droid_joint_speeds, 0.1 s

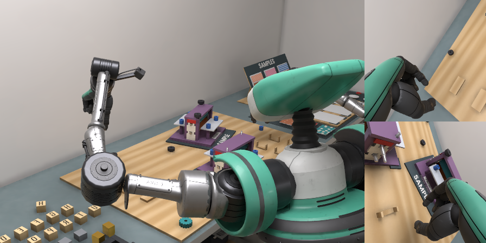R joints 103 61 -69 86 101 -71 -44, 633 -281 934, 23 -10 -97, 44 90 1, 18, tips 15 24 124, 15 70 125, 6 44 74, -10 41 66, -22 39 59. L joints 125 70 -75 95 86 -87 19, 571 360 1052, 0 0 -100, -100 9 0, 15, tips 15 -26 124, 15 -68 126, 7 -44 74, -10 -40 66, -22 -39 60. Torso joints 124. Base. Camera -663 769 1566, 82 -45 -37, -47 -88 2

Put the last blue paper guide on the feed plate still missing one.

[0.00, -0.19, -0.09, -0.46, -0.45, 0.21, 0.46, 0.81, 0.000, 0.000, 0.000, 0.000, 0.000, 0.000, 0.000, 0.000, 0.000, 0.000, 0.000, 0.000, 0.000, 0.000, 0.000, 0.00, 0.00, 0.00, 0.01, 0.00, 0.00, 0.00, 0.84, 0.000, 0.000, 0.000, 0.000, 0.000, 0.000, 0.000, 0.000, 0.000, 0.000, 0.000, 0.000, 0.000, 0.000, 0.000, 0.000, 0.000, 0.000, 0.00]
